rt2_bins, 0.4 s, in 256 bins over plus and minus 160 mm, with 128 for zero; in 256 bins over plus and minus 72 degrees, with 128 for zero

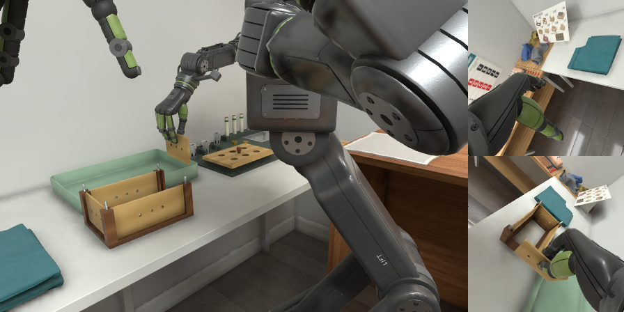R 351 -112 943, 0 0 -100, 45 89 0, 2, tips 15 37 125, 21 55 127, 4 54 125, -12 49 122, -28 50 109. L 202 480 1175, -1 0 -100, -94 -34 1, 96, tips 15 12 123, 21 -106 124, 4 -106 125, -13 -107 122, -28 -104 102. Base. Camera -26 768 1192, 22 -92 -31, -97 -22 -3

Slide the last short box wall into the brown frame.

0 124 184 129 128 128 127 255 128 128 128 128 128 128 128 128 128 128 128 128 128 128 128 129 129 127 128 128 128 0 128 128 128 128 128 128 128 128 128 128 128 128 128 128 128 128 128 128
